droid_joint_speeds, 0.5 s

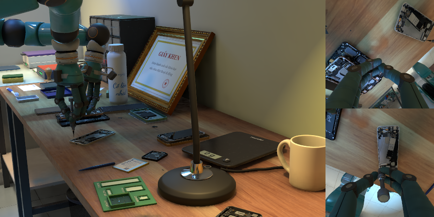R joints 126 52 -102 107 100 -67 138, 471 -77 74, 0 0 -100, 49 -87 0, 4, tips 0 -11 144, 12 10 146, -12 11 146. L joints 100 38 -64 66 -84 96 -89, 552 70 52, -28 -13 -95, -70 -65 30, 0, tips 0 5 145, 12 -3 147, -12 -5 146. Torso joints 386. Base. Camera 172 -1256 391, 43 87 -25, 90 -45 -2

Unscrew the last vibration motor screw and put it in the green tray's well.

[-0.02, -0.02, -0.02, -0.01, -0.02, 0.02, 0.42, 1.00, 0.000, 0.000, 0.000, 0.000, 0.000, 0.000, 0.000, 0.000, 0.000, 0.00, 0.00, 0.00, 0.00, 0.00, 0.00, 0.00, 1.00, 0.000, 0.000, 0.000, 0.000, 0.000, 0.000, 0.000, 0.000, 0.000, 0.000, 0.000, 0.000, 0.000]
